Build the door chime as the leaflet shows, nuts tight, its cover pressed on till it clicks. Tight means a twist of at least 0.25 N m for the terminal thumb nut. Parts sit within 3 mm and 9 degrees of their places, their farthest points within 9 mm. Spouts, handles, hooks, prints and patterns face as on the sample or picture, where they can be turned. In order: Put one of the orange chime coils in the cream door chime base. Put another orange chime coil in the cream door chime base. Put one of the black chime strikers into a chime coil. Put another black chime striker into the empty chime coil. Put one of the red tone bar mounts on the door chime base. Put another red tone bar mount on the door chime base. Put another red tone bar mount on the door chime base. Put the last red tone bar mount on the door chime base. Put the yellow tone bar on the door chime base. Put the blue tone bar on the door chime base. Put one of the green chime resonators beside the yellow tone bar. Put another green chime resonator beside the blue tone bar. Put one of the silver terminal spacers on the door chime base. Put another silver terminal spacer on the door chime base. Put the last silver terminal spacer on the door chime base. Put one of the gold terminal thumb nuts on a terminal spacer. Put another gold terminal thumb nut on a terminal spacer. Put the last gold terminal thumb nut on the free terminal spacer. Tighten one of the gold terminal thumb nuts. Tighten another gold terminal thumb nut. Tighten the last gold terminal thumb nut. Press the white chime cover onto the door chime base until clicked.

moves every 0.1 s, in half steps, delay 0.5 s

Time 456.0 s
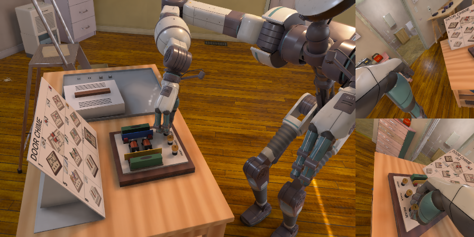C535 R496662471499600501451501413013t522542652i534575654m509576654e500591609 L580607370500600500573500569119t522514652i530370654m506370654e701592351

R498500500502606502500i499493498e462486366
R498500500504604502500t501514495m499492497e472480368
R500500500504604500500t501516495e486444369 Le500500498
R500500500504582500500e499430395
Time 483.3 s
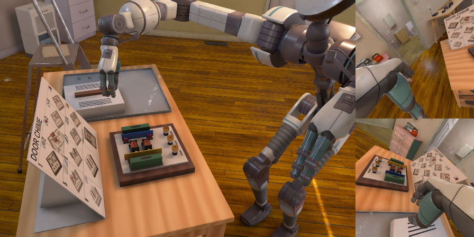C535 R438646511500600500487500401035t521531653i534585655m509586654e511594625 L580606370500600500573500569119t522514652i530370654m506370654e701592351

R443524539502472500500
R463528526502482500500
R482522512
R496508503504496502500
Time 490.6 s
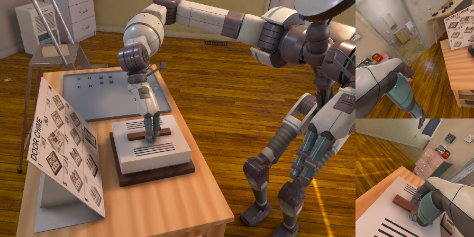C535 R482654451500600499530499405020t521538653i533578655m508578654e490586586 L580607370500600500573500569119t522514652i530370654m506370654e701592351

R500524502
R500532502
R500540502
R500544502
R500548502
hold
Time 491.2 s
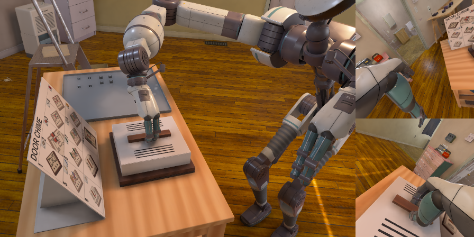C535 R482655451500600499530499405020t521538653i533578654m508578654e490587586 L580606370500600500573500569119t522514652i530370654m506370654e701592351

R500546502
R500536502
R500524500
R500514500
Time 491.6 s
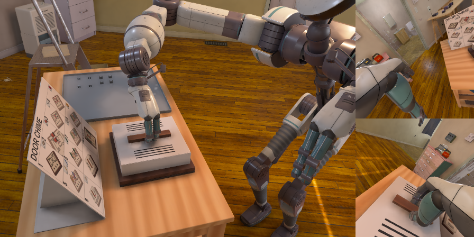C535 R482655451500600500530500404020t521538653i533578654m508578654e490587585 L581606371500600500573500569119t522514652i530370654m506370654e701592351

R500506500e500498504
R500504500e503494504
hold
hold
hold
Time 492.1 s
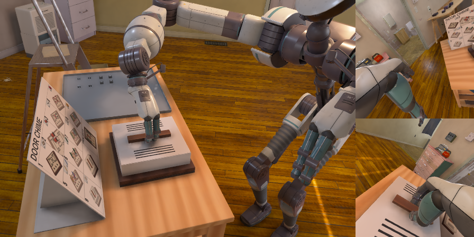C535 R482655451500600500530500405020t521538653i533578654m508578654e490587585 L580606371500600500573500569119t522514652i530370654m506370654e701592351

R502502500
R502498500
R500496500
R500492500
hold
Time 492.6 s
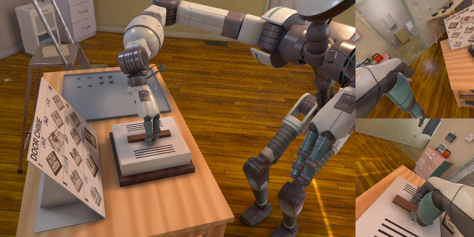C535 R482655451500600499530499405020t521538653i533578654m508578654e490587586 L580606370500600500573500569119t522514652i530370654m506370654e701592351

hold
R502496500t502519494i499491497m500491497
R502498500t499500500i500499500m500499500
Rt500499500i500501500m500501500
hold
R500500500t500500499i500501499m500501499
Ri500501500
Rt500496500i500505500m500505500
Rt501494500i500506500m500506500
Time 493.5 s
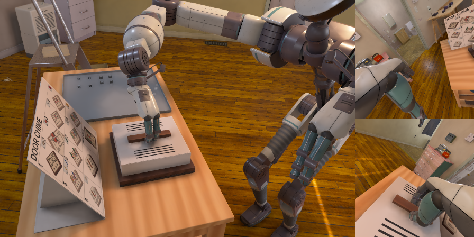C535 R482655451500600499530499405022t521536653i533579655m509579655e490587586 L580606370500600500573500569119t522514652i530370654m506370654e701592351

Ri500504500
Rt501498500m500501500
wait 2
R500488500
R500472500
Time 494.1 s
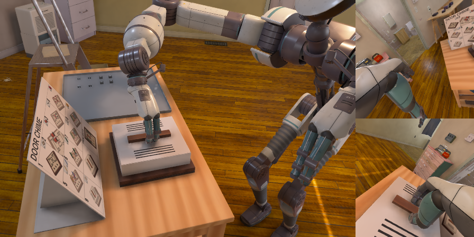C535 R482655451500600499530499405034t521531653i533585654m509585654e490587586 L580607370500600500573500569119t522514652i530370654m506370654e701592351

R500458500
R502450500
R500438500e504474500
R500430500e504470499
R500434500e504476500
R502444498e502482498
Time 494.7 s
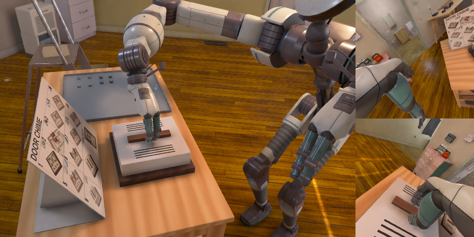C535 R482652451500600499530499405035t522530653i533585655m509585654e490586586 L580607370500600500573500569119t522514652i530370654m506370654e701592351

R500470500e502488500
R500490500
hold
hold
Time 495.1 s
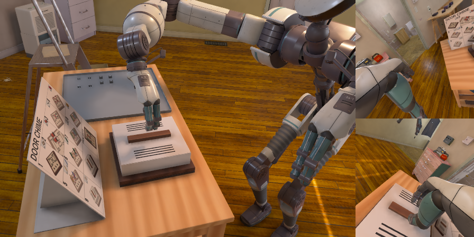C535 R482640452500600499530499405035t522530653i533585655m509585654e491582586 L580607370500600500573500569119t522514652i530370654m506370654e701592351

hold
R500500500
hold
hold
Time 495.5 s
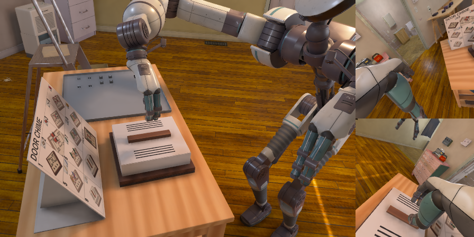C535 R482632452500600499530499405035t522530653i533585655m509585654e492579586 L580607370500600500573500569119t522514652i530370654m506370654e701592351

hold
hold
hold
hold
